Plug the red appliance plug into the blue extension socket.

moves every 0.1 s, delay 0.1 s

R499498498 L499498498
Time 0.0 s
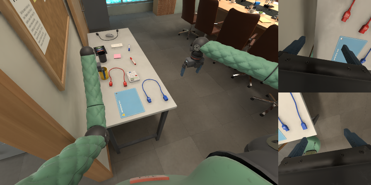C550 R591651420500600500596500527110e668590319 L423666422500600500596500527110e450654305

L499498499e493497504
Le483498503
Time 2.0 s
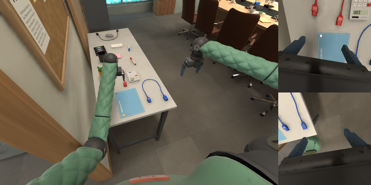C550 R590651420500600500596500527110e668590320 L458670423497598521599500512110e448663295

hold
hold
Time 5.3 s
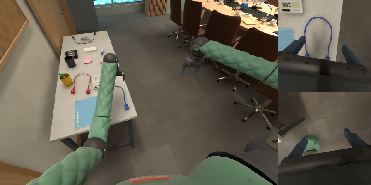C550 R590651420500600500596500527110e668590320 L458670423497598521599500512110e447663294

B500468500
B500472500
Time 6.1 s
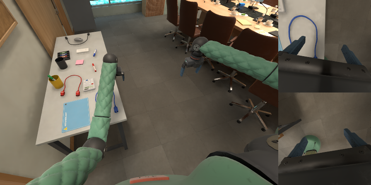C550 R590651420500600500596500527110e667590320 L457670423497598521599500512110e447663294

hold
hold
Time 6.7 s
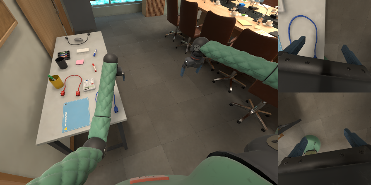C550 R589651420500600500596500527110e667590320 L457670423497598521599500512103e447663295

R465500490501500500460 L469500499500500500460
R454501487501500500460 L459500499500500500470
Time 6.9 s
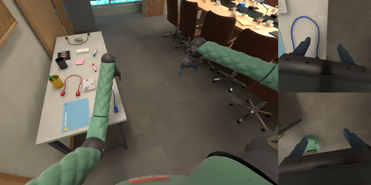C550 R582651418500600500596500527085e665593322 L451670423497598520599500512062e443663294

R444504484501500500465 L451501499
R440506483502500501500 L447502499
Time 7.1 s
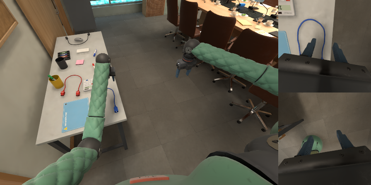C550 R571652415500600501596500527070e661597325 L441670423497598520599500512051e438663294

R437507481502499501500 L445504499
R437508481502499501500 L445504499
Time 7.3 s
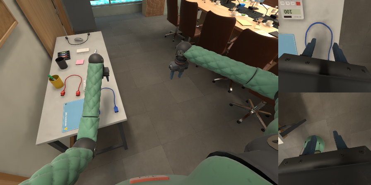C550 R559654411499600503596500527050e656603329 L430672423497598520599500512051e433663294

R437509482e463528523 L444504499
R438510482502500500500e461527523 L445504499
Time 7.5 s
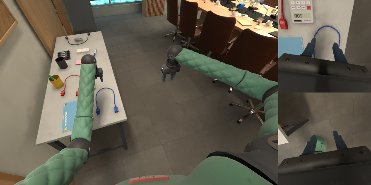C550 R546657408499600504596500527050e650608333 L419673424497598520599500512051e427663293

R436511482502500501500e458529521 L444506499
R436513481502500501500e456530519 L444507499501499500500
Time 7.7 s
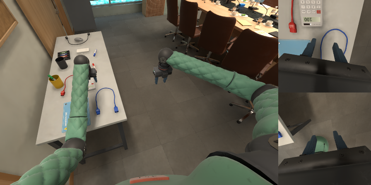C550 R532659404498600505596500528050e641614337 L407674424497598520599500512051e421662293

R438513482502500501500 L445506499
R437515481503499501500 L444507499
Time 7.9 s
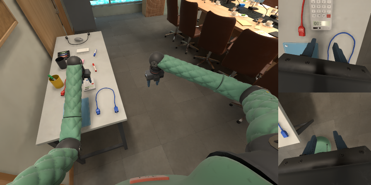C550 R520662400498600507596500528050e633620341 L396676424497598521599500513051e415661293

R438516482 L445508500500500500500
R438518482502500500500 L445510499
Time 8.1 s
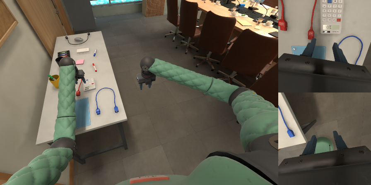C550 R507666397497600508596500528050e624626343 L384678424497598520599500512051e410659293

R438520482503500501500 L445510499
R439521482503499501500e448523509 L446511499
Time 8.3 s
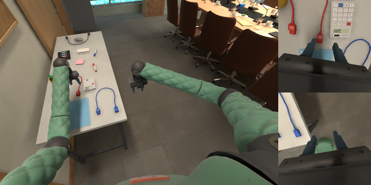C550 R494670394497599510596500528050e613631345 L373681424498598520599500512051e404657293

R441524482503499501500e448521507 L448513499
R442526484503499501500e448520504 L450514499
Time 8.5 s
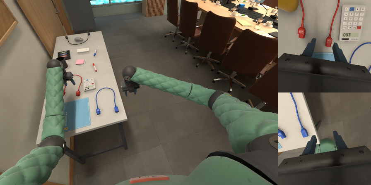C550 R482676390497599512596500529050e604636347 L362684424498598520599500512051e399654293

R448528485503500501500e453520500 L455515499
R457527488504500501500e460517498 L462514499
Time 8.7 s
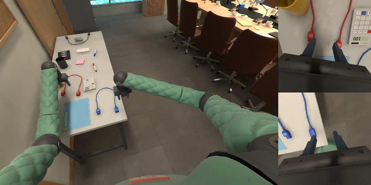C550 R470682387496599514596500529050e594640347 L352688424498598520599500512051e395652294

R468526490e469514497 L472513499
R477523493503499502500 L480511499
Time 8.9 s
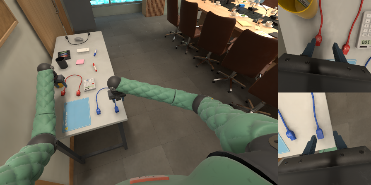C550 R463688385496599516596499529050e588643346 L346691424498598520599500512051e393650294

R487519495 L489509499
R495513497 L496505499
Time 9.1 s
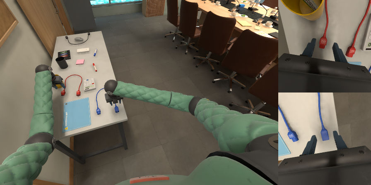C550 R460693384495598518596500530050e586645345 L343693424498598520599500512051e392649295

R499506499501500500500 L499501499
L501499499500499500500
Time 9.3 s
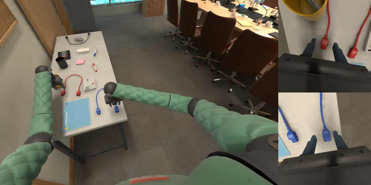C550 R459695384495598518596500530050e585646344 L342694424498598520599500512051e391649295

hold
L501498499
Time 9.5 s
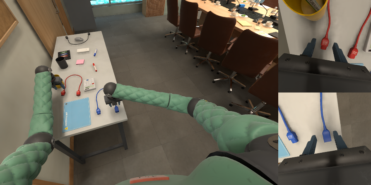C550 R459694384495598518596499530050e585646344 L342695424498598520599500513051e391649295

hold
hold
R502498499 L502497500
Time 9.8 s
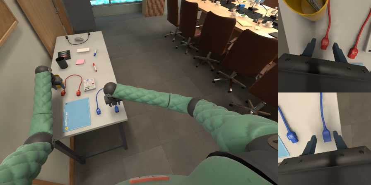C550 R459694384495598518596499530050e585646344 L342694424498598520599500513051e391649295

R503497499 L503497500
hold
